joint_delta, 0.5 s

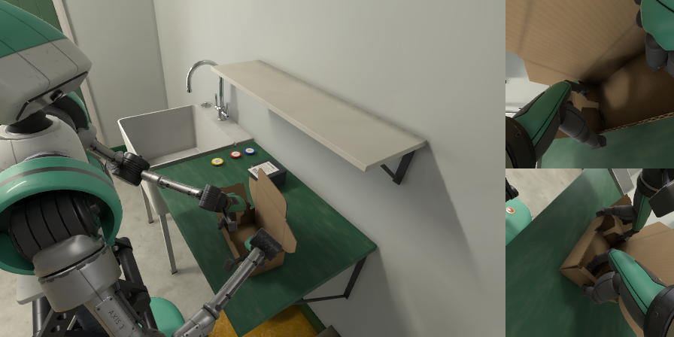R joints 9 36 -15 103 59 -73 -69, 436 -215 46, 24 -14 -96, 14 98 -11, 20, tips 15 32 123, 23 67 125, 6 66 124, -10 41 61, -22 40 55. L joints 35 4 -64 88 -9 -96 58, 448 -26 57, 0 27 -96, -100 -8 -2, 96, tips 16 9 122, 24 -108 123, 6 -107 126, -10 -40 67, -21 -39 60. Torso joints 370. Base. Camera 99 -642 807, 45 67 -59, 84 -53 5

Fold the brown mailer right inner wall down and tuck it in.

R505503496501494495505480t501516496i499487498m500493498r500500499l501501499 L501498502491506500495500t501500500i493495497m506506500r500500500l500500500 B500500500
